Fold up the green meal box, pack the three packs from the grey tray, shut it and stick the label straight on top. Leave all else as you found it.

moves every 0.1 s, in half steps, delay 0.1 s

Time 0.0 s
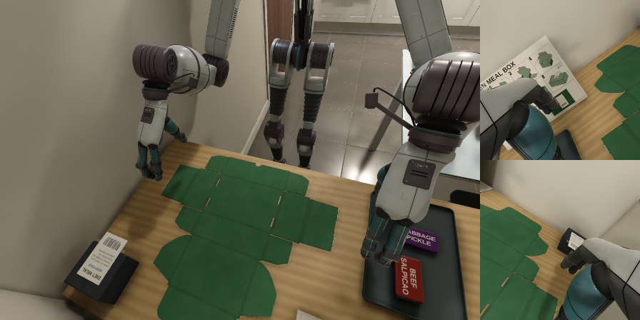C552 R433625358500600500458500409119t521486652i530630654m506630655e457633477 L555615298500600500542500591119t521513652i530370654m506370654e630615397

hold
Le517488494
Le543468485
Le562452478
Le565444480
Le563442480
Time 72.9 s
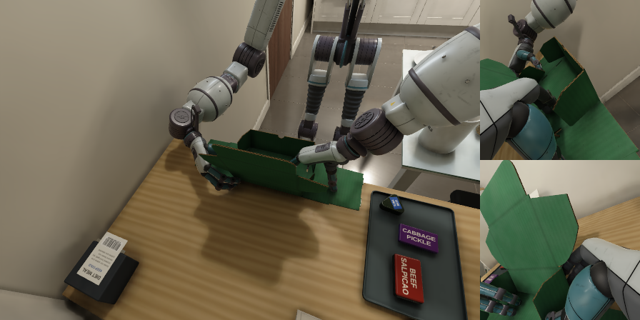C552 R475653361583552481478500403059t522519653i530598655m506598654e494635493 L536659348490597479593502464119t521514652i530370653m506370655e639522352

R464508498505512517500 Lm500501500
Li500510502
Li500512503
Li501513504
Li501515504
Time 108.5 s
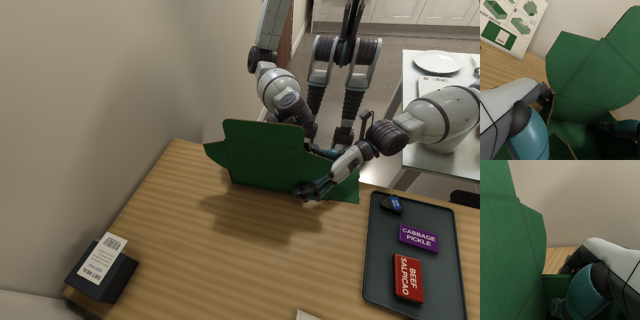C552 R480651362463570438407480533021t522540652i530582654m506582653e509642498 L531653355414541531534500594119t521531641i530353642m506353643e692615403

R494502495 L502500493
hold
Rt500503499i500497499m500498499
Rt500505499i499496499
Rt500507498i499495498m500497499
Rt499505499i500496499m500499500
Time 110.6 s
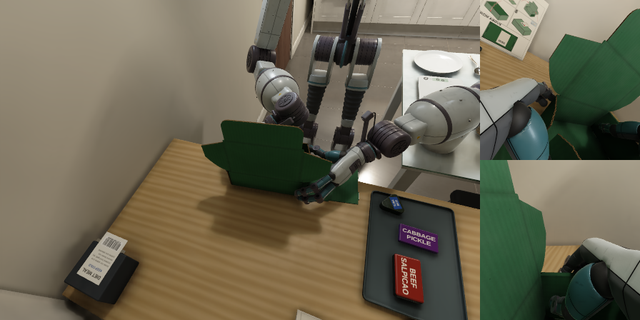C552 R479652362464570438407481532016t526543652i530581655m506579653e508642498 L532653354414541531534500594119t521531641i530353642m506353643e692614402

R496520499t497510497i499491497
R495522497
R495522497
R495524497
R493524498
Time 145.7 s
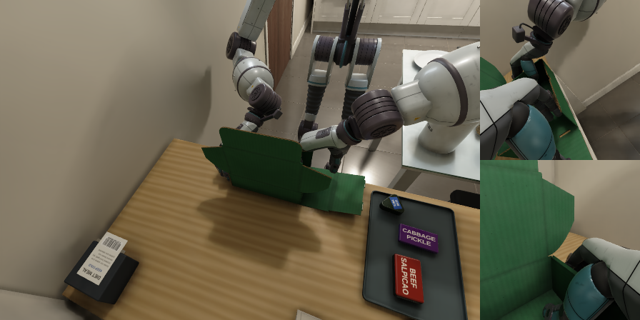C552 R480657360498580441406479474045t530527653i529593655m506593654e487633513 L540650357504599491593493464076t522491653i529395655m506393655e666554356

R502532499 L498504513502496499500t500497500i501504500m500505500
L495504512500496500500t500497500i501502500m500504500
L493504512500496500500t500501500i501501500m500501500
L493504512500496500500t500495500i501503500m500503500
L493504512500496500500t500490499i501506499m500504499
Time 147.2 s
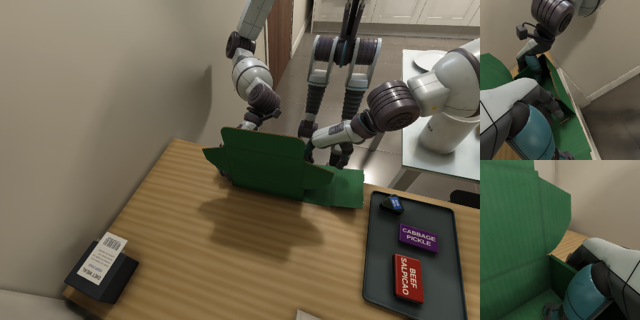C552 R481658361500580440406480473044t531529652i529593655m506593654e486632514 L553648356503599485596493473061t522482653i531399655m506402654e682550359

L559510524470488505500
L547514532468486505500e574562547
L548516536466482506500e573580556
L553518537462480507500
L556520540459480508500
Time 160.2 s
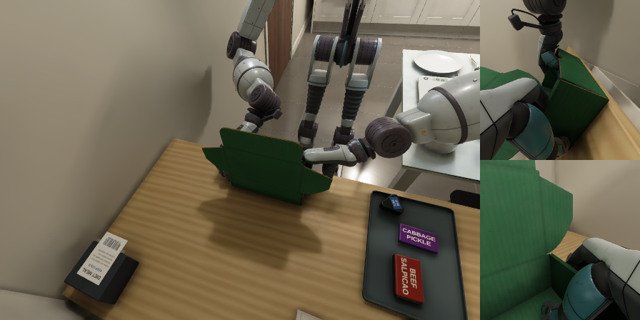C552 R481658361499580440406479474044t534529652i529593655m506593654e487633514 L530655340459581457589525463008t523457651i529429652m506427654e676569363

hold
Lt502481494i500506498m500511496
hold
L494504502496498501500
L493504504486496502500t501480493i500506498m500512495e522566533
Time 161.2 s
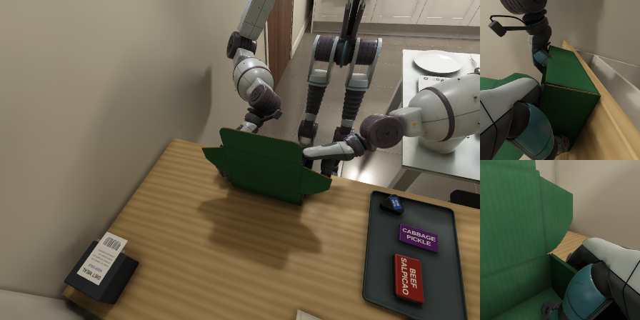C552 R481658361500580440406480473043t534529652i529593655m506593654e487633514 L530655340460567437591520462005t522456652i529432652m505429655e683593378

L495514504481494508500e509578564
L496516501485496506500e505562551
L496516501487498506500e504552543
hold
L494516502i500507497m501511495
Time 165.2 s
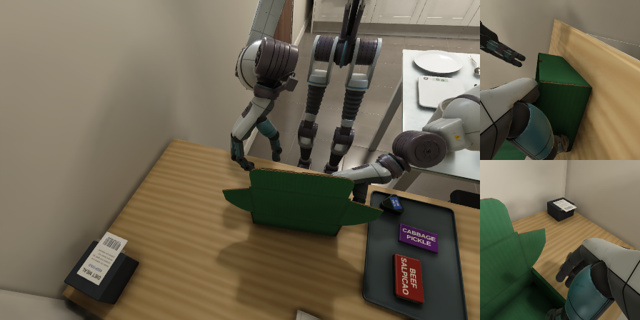C552 R500626347526589464404519478051t522522653i530593654m506593654e497631472 L548655316471569434593506465003t522454651i529430653m506431655e686568366

hold
Lt499482493m500506498
hold
L502502499
hold
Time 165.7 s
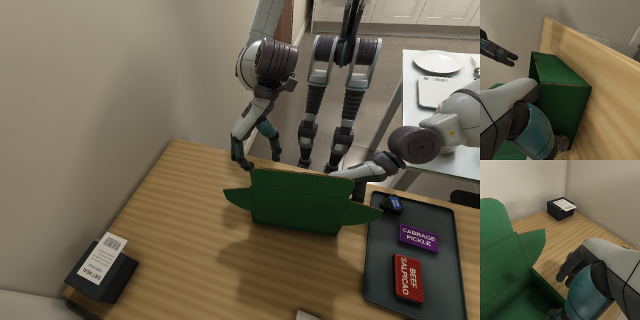C552 R501626347526589464404519478051t522522653i530593654m506593654e497631472 L548655317475571434594501465003t522454651i529430653m506431655e684565364

hold
R491524490509504502500t500496500i500504500m500504500 L500500500
R482550480518508503500t500495500i500505500m500505500
R477572471524510503500e504486463 L499500498
R477578473524510503500e504486465 L499500498499500498500
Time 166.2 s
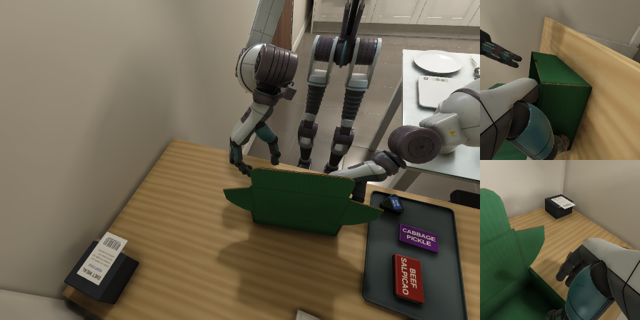C552 R498632345524592470403519483058t521519653i530597654m506597654e498629468 L548655317475571434594501465003t522455651i529430653m506431655e684565364

R485578486517506501500e506496486
R495572504
R508550521
R515524529 Lt498482493m500504498
R522506531
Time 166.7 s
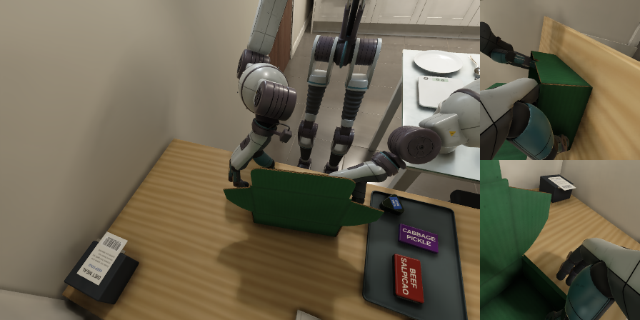C552 R497648345523595478403520488060t521518653i530598654m506598654e499631469 L548655317475571434594500465003t522455651i529430653m506431655e684565364

R522504533
R524502532
R519500530t499500500
R509484508
R496466487496498499500e489488484
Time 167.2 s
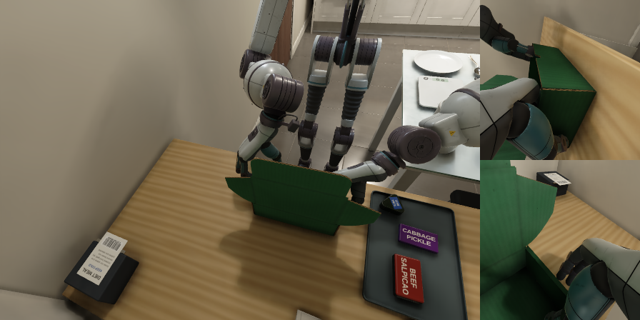C552 R502648352522595477403520488060t522517653i530598654m506598654e501634475 L548655317475571434594500465004t521455652i529431652m505430655e684565364

R491430478487494500500e478484483
R491406484479492498500e476488497
R494404493476490497500
R495422497480492497500
R499458498489496499500
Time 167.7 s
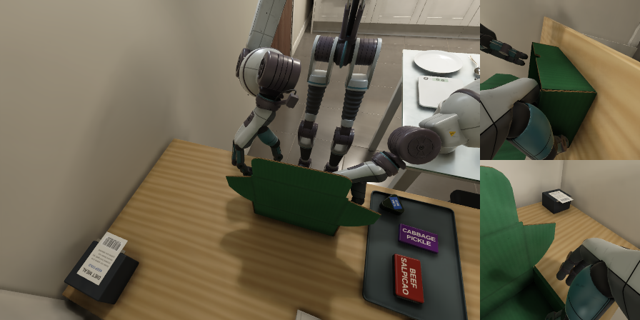C552 R500629348525591466404519480060t521518653i530598654m506598654e496631473 L548655316475571434594500465004t521455652i529431652m505430655e684565364

R499484496
hold
hold
hold
R501500502
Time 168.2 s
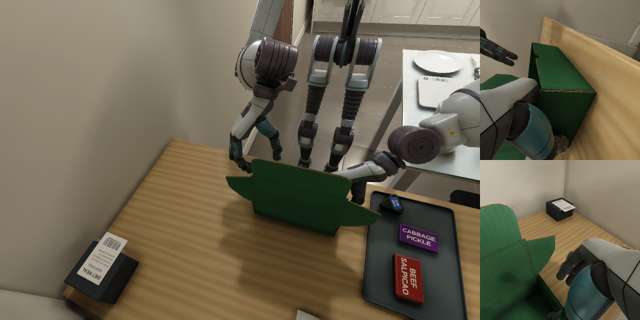C552 R500626348526590464404519478060t521518653i530598654m506598654e496631472 L548655316475571434594500465004t521455652i529431652m505430655e684565364

hold
R501498502 L502498501
L503496503
hold
hold
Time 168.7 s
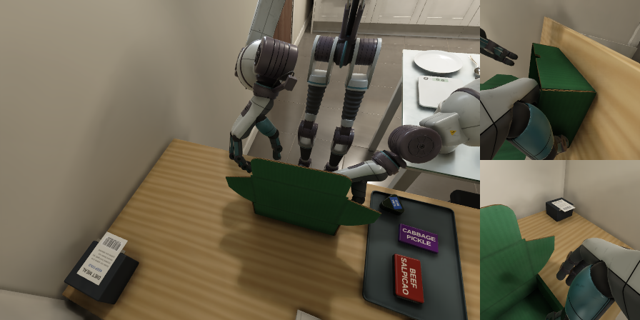C552 R500625348526590463404519478060t521518653i530598654m506598654e496631473 L548655317475571434594500465004t521455652i529431652m505430655e685564364

hold
R500500500 Lt498481493i500512495m501505499
Le504518507
Le509532516
Lt498479493i500514495m500507498e512542519
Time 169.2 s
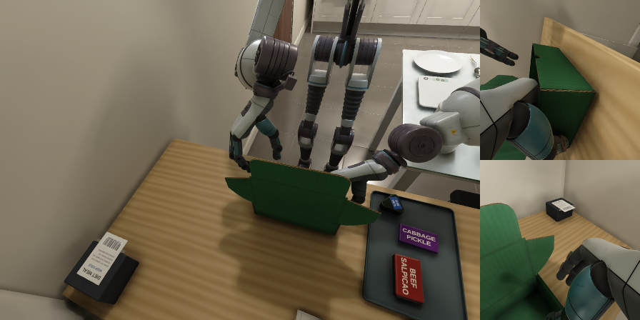C552 R500626348526590464404519478060t521518653i530598654m506598654e496631473 L548655317475571434594500465004t521455652i529431652m506430655e685567365

Le511542522
Le511546522
L498500499e509546524
Le508548527
L498500501e507552529
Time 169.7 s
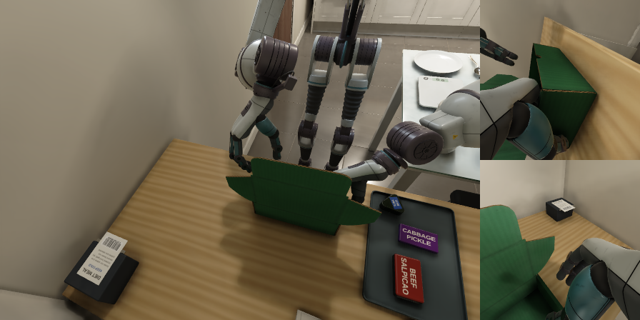C552 R500625348526590464404519478060t521518653i530598654m506598654e496631473 L548655317475571434594500465004t520455652i529431653m505430656e688578371

Le507542525
hold
hold
hold
hold
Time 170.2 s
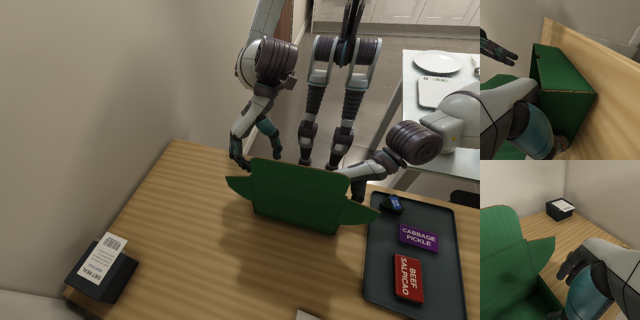C552 R500625348526590463404519478060t521518653i530598654m506598654e496631472 L548655317475571434594500465004t520455652i529431653m505430656e689583374

hold
R496504501498486494500t500502500i500498500m500498500 Lt499485494i500509496m501504498
R492508502496470487500t500505500i500495500m500495500 Lt500496499i500503499m500501500
R485512505496458480500 L500500500500500500500t500501500i500499500m500499500
R483512507493450477500i500498500m500499500e456490542 L498496501502500499500
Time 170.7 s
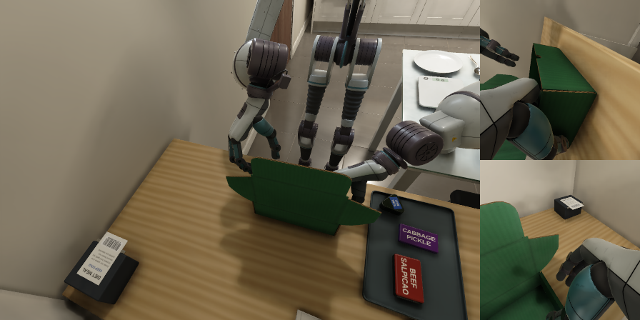C552 R500627349538587468411525463053t521521653i530594654m506594654e493630477 L548655317475571434594500465006t521457653i529431653m505430656e689584374

R486510508491446478500t501510499i500495500m500498500 L502476506515498494500i500499500m500499500
R495510510489444478500t500499500i499500500m500501500 L501454512527498486500t500500499i500499500m500499500
R513504515486444479500t500504500i500496500m500497500 L503426516541496477500t500503500i500497500m500496500
R527502521482444482500t499496500i500502500m500500501 L508420519552496472500t500508500i500491501m500491500
R546496528477444486500t500498500 L520418513557496473500t500511500i500487501m500487498
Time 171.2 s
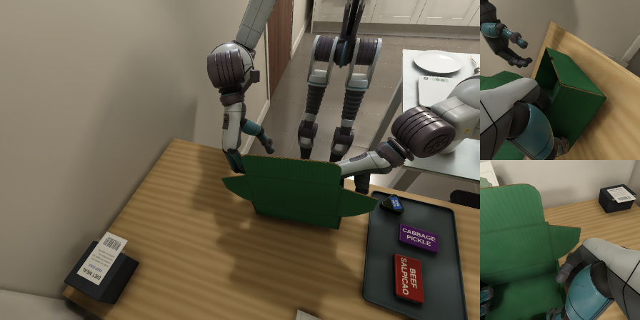C552 R502628352563577485443532424046t521525653i530591654m506593654e484628486 L549643321487587453594497467014t521460653i529426653m505425656e685568365

R558492533474446489500m500501500 L540430501557498475500t500512500i500485501m501487498
R570490538472446490500 L580456474549498483500t501511501i501486501m501489499
R573488537472446490500 L614480448541500490500t501511500i501487500m501490500
R573488537472446490500 L634496425536500494500t501511500i500488500m500490500
R575488534472446490500 L622498412532500497500t500512500i500489500m500489500e514498504
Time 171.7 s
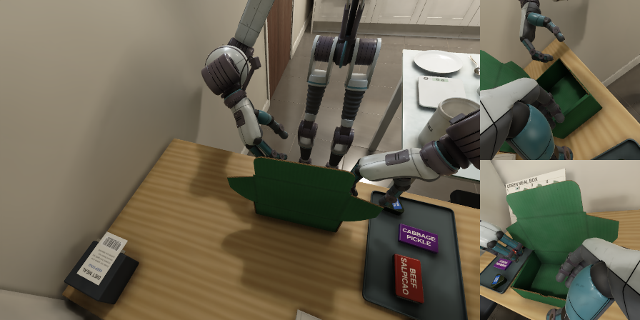C552 R519626362571570500486515402050t521523653i530593654m506594654e484630493 L570634315499599489594497466051t522477653i530404654m506407654e689561364

R571488535472446490500 L581500386522498498500t500512500i500489500m500489500e469498486
R568488534472448490500 L536506366514498498500t500507500i500493500e419500472
R559490531476454490500 L501522368i500497500e383510466
R549492523481462491500 L489542386i500501500e377514472
R529496514490476495500 L490562432
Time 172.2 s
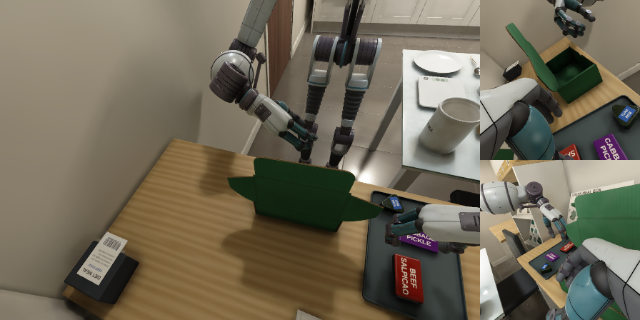C552 R534623370573567515527493404050t521523653i530593654m506594654e487631492 L580638286499600502594502467072t521488653i530394655m506396654e670563359

R514496506 L496564472
R503496503499498498500 L503544497
L502518501
hold
hold
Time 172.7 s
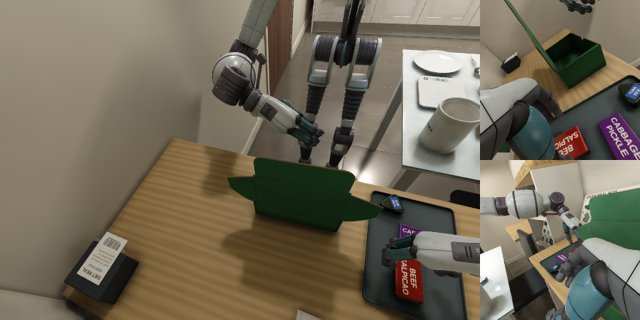C552 R536622371573566517531490405050t521523653i530593654m506594654e488631492 L580646283500600500594500467072t521488653i530395654m506396654e663567359

hold
R499502498
hold
L499500498
L499500498
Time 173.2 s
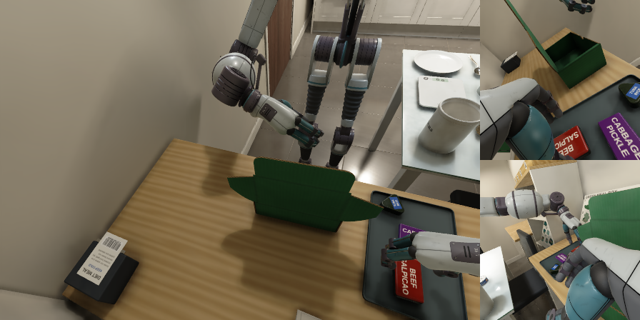C552 R536623371573566517531491405050t521523653i530593654m506594654e488631492 L580646283500600500594500467072t521488653i530395654m506396654e663567359

hold
hold
R486492489492490507500 L504518499
R473484479484480515500 L506534498
R456476465475472522500 L503544497
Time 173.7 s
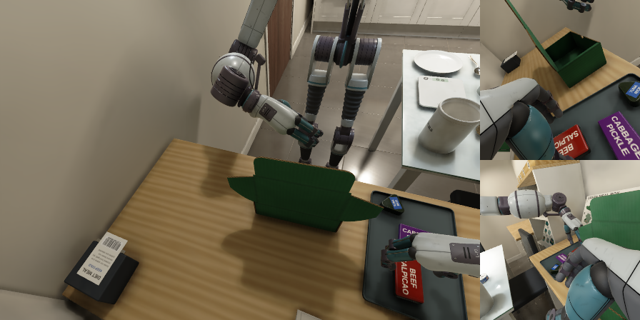C552 R533622370569571518537487408050t521523653i530593654m506594654e485629488 L581650283500600500594500467072t521488653i530395654m506396654e662568359

R449476461471466527500 L501538496
R444472458467462529500 L499536498
R444470460467460529500 L501532502
R445470462467462529500 L501520502
R445472462467462531500
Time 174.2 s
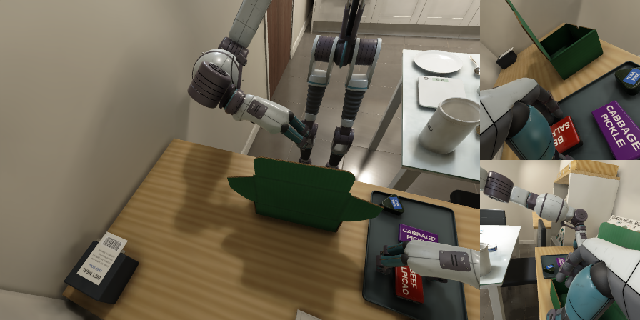C552 R519616359545588514568477430050t521523653i530593654m506594654e476617471 L581658282500600501594500467072t521488653i530395654m506396654e658572360

R445472462467462531500
R445474462467462531500
R443474463467462531500
R443474463467462531500
R445474462467462529500
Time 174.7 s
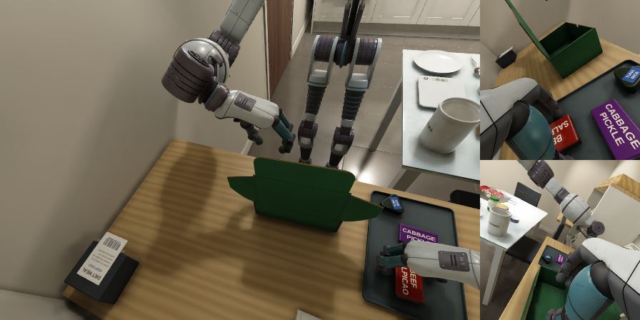C552 R504610349518598497591482463050t521523653i530593654m506594654e470604459 L581658282500600500594500467072t521488653i530395654m506396654e658572360

R446476464467462529500
R444482466469462528500
R443488469470460526500
R446498472471456521500
R447508476472452519500
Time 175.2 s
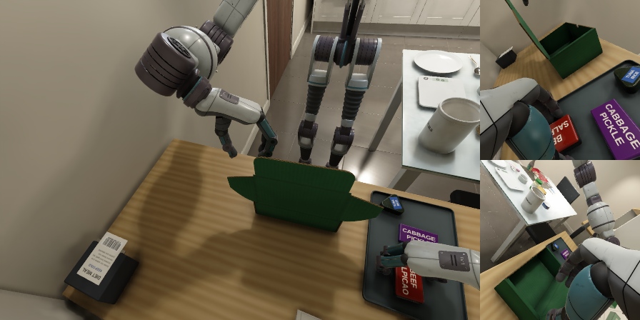C552 R489606340502596473600498500050t521523653i530593654m506594654e465594452 L581658282500600500594500467072t521488653i530395654m506396654e658572360

R450518477475450514500
R453524481478450511500
R462524484482454510500
R471520488486464508500
R483508492491480505500
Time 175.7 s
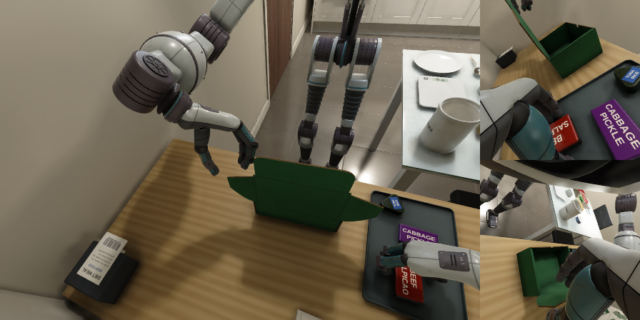C552 R478611335508590458592510539050t521523653i530593654m506594654e464588448 L581658282500600500594500467072t521488653i530395654m506396654e658572360

hold
R500500500
hold
hold
hold
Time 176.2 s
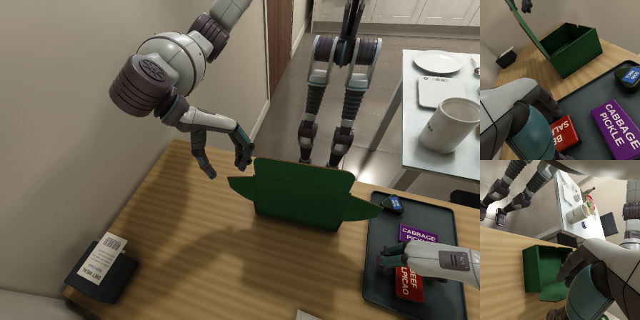C552 R478611334509590457590511541050t521523653i530593654m506594654e464587448 L581658282500600500594500467072t521488653i530395654m506396654e658572360

hold
R498502499
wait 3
Lt500497500i500502500m500502500
Lt500494500i500506500m500505500
Lt500490500i500509500m500508500
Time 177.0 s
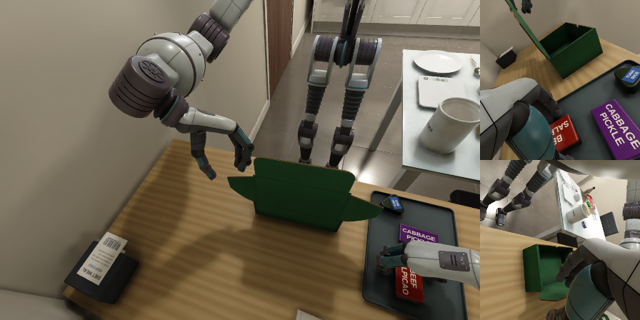C552 R478611334509590457590511541050t521523653i530593654m506594654e464587447 L581658282500600500594500467068t522486653i530398654m506398654e658572360

Lt500489500i500510500m500510500
Lt500489500i500511500m500511500
Lt500496500i500506500m500506500
Lt500499500i500501500m500500499
Lt500493499i500503499m500500499
Lt501489499i500505499m500501499
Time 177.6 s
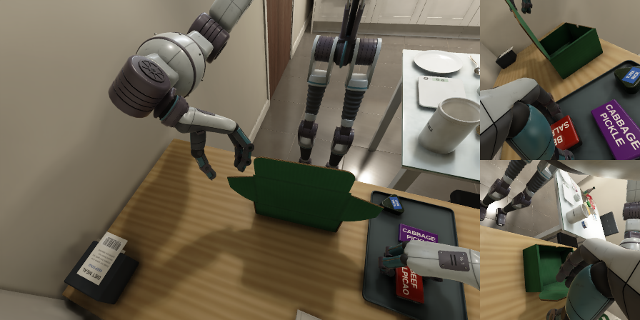C552 R478612334509590457590511541050t521523653i530593654m506594654e464587447 L581658282500600500594500467053t521478653i530406655m506405654e658572360

hold
Lt501488498i500508499m500505499
Li500509499m500506499
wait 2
L500476500e513484494
L500452500e525472493
L501422498e533460490
L502412506e538460493
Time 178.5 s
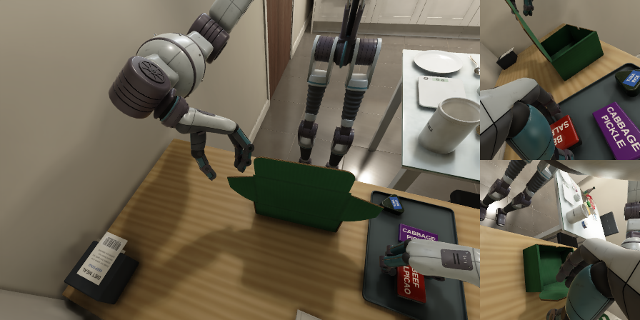C552 R478611334509590457590511541050t521523653i530593654m506594654e464587447 L581652282500600500594500467051t522478653i530407655m506406654e662568359

L504402522e560458497
L507406546500498500500e581462505
L514436583500494500500e609474522
L516470616501492502500e621486535
L504498639501492502500e609494539
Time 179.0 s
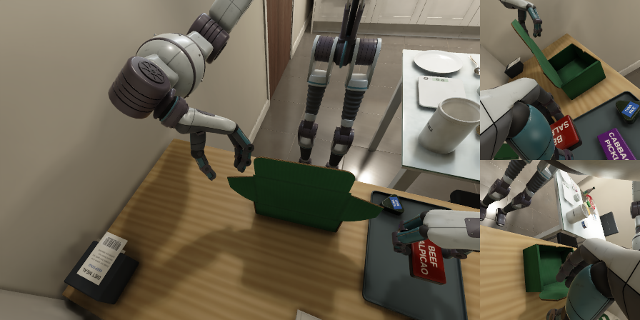C552 R477611334509590457590511541050t521523653i530593654m506594654e464587447 L582631293501600499595499469051t522478653i530407655m506406654e684559362

L481502639501492502500e582498532
L441498624497496503500e538500516
L406500607495498504500e494504500
L380502590e456510484
L372498575499500502500e432510476
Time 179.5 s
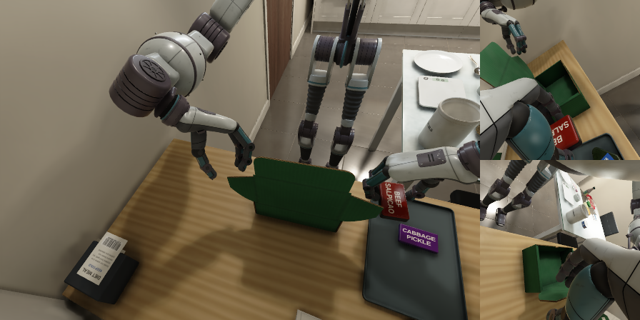C552 R478611334509590457590511541050t521523653i530593654m506594654e464587447 L570632324499600495597499474051t522478653i530407655m506406654e691559365

L369500564502502501500e412514470
L366500554504502501500e397514470
L365500544506502500500e387514471
L370504541506502498500e387514479
L407532530504500499500e412524491
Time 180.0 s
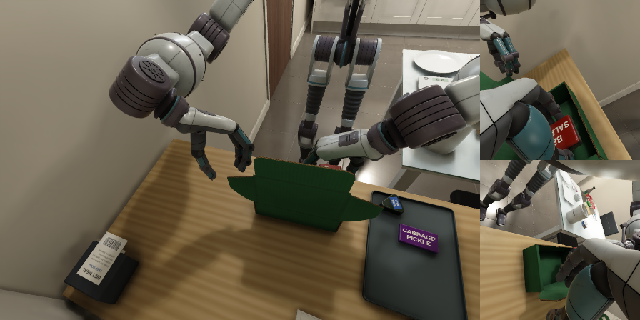C552 R478611334509590457590511541050t521523653i530593654m506594654e464587447 L537632338500600499596500473051t522478653i530407655m506406654e665563358

L448564515e447534503
L485590505e476544511
L499594502e486548515
L504580499e492540515
L502562499e493530512
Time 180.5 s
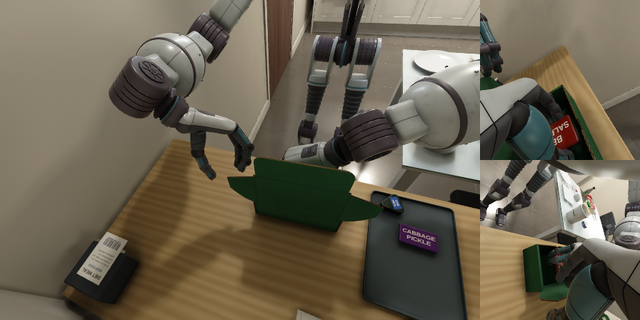C552 R478612334509590457590511541050t521523653i530593654m506594654e464587447 L527649341500600500596500473051t522478653i530407655m506406654e656572360

L500544500e494522508
L502536501500500500500e495518506
L502520499
hold
hold
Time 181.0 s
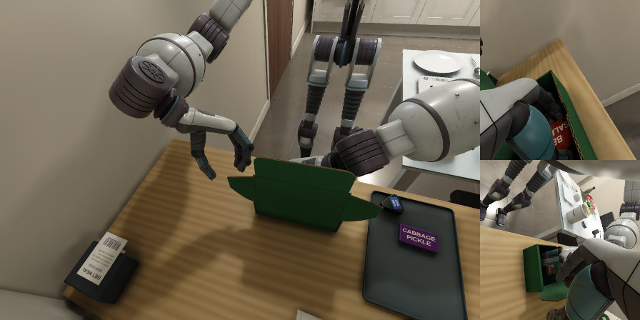C552 R477611334509590457590511541050t521523653i530593654m506594654e464587447 L527658341500600500596500473051t522478653i530407655m506406654e655576361

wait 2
Lt500493500i500504500m500502500
Lt500499500i500501500m500501500
Lt500501500i500499500m500499500
hold
Lt500501500i500499500m500499500
